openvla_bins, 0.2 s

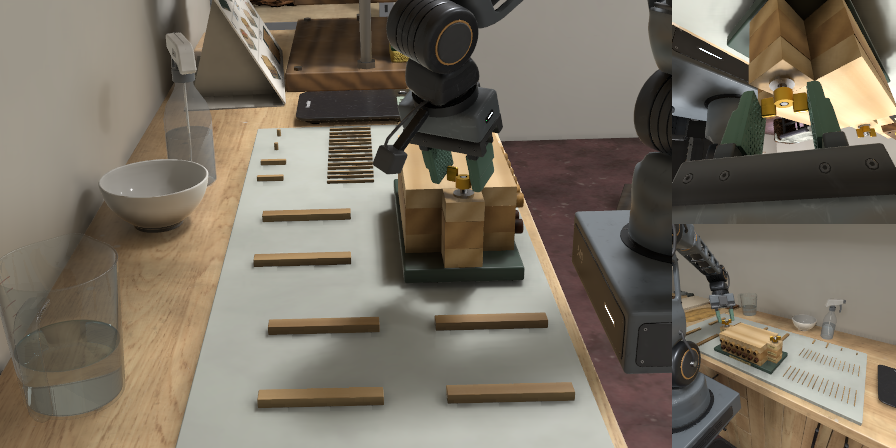R 142 -62 1156, 24 71 66, -83 -21 52, 41. Base. Camera 557, -3 -92 -40

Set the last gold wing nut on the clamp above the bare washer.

128 130 129 128 128 128 91 128 128 128
